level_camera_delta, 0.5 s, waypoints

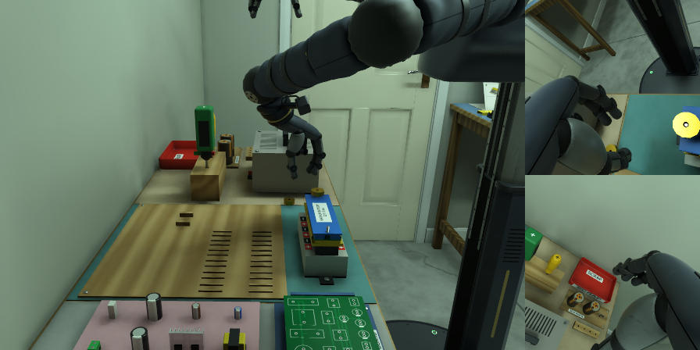R 35 -7 1182, 0 100 0, -100 0 6, 96, tips 15 -12 123, 21 106 124, 4 106 125, -13 107 122, -28 104 102. L 93 320 880, 1 100 0, -80 0 -60, 35, tips 15 -21 124, 24 -72 125, 6 -72 125, -10 -40 66, -22 -39 59. Base. Camera 430, 0 35 94, 100 -1 0

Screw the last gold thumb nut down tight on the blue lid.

R500500500 L490517531500430500501t501500500i500500500m499500500r500500499l500500500 B500500500
